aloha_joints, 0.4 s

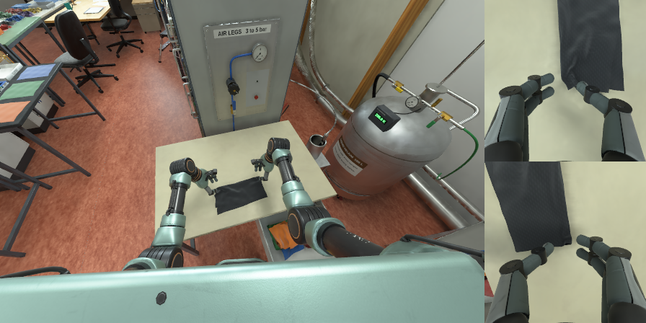R joints 25 -8 63 6 -85 -7, 561 -117 850, 5 24 -97, 98 16 9, 34, tips 0 -26 146, 12 25 146, -12 25 147. L joints 10 -5 83 17 -84 8, 506 115 849, 14 -37 -92, -98 -15 -9, 34, tips 0 26 145, 12 -25 146, -12 -25 146. Torso joints 841. Base. Head -3 55. Camera 126 -4 1591, 57 -3 -82, -5 -100 0
[0.172, -0.092, 1.446, 0.288, -1.468, 0.136, 0.27, 0.000, 0.026, 0.145, 0.012, -0.025, 0.146, -0.012, -0.025, 0.146, 0.442, -0.135, 1.101, 0.113, -1.485, -0.122, 0.27, 0.000, -0.026, 0.146, 0.012, 0.025, 0.146, -0.012, 0.025, 0.147, 0.841, 0.000, 0.000, 0.000, -0.051, 0.960]

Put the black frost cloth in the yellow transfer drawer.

[0.121, -0.086, 1.562, 0.280, -1.507, 0.129, 0.44, 0.000, 0.036, 0.145, 0.012, -0.036, 0.146, -0.012, -0.036, 0.146, 0.403, -0.129, 1.173, 0.101, -1.534, -0.257, 0.49, 0.000, -0.040, 0.146, 0.012, 0.039, 0.146, -0.012, 0.039, 0.147, 0.841, 0.000, 0.000, -0.001, -0.053, 0.961]
